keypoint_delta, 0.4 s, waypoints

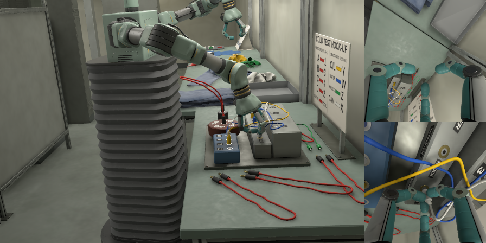R 244 471 1319, 33 94 -7, 93 -34 -16, 8, tips 0 -8 128, 13 4 134, -14 6 134. L 274 189 1991, 26 97 -1, 52 -13 84, 44, tips 0 30 133, 26 -15 132, -26 -15 133. Base. Camera 561, -2 29 96, 100 8 0

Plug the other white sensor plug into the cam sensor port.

R539495493441506514435522514t500497503i492499494m505498496 L502500500498501501497501501t500501500i500500500m500500500 B500499500
